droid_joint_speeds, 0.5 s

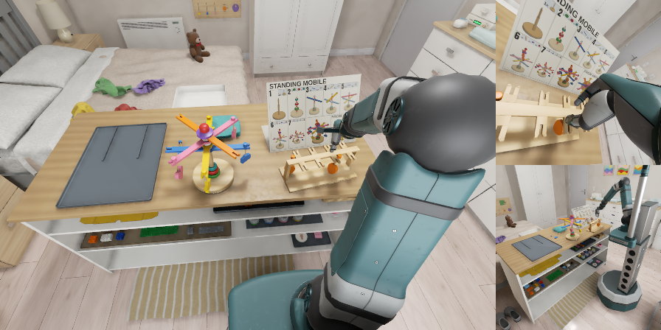R joints 23 15 118 9 0, 553 -194 961, 3 -1 -100, 92 -39 3, 14, tips 15 26 125, 15 67 126, 7 43 74. Torso joints 577. Base. Head -5 50. Camera 17 165 1525, 64 -6 -77, -10 -100 0

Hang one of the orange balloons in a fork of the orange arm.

[0.12, 0.04, 0.00, -0.03, 0.01, 0.85, 0.000, 0.000, 0.000, 0.000, 0.000, 0.000, 0.000, 0.000, 0.000, 0.000, 0.000, 0.000, 0.000, 0.00, 0.00]
